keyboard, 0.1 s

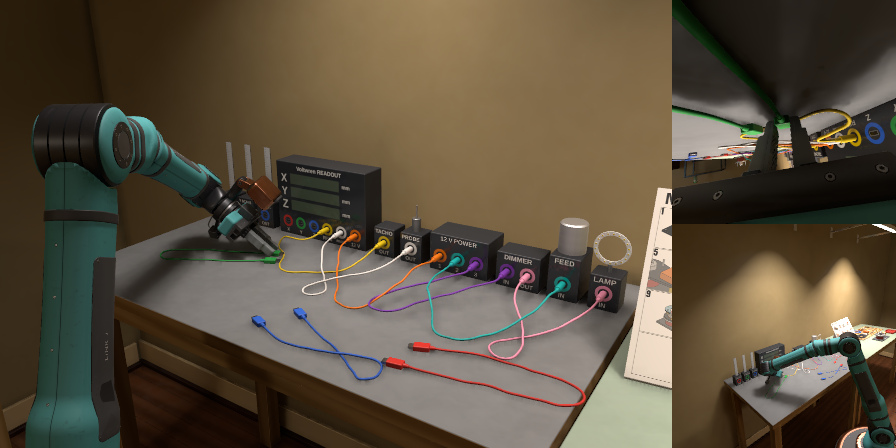R -170 544 1356, 73 64 -23, 30 0 95, 16. Camera 561, -1 34 94, 100 3 0

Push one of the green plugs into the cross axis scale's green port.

> a4 r14 w5 q2 x16
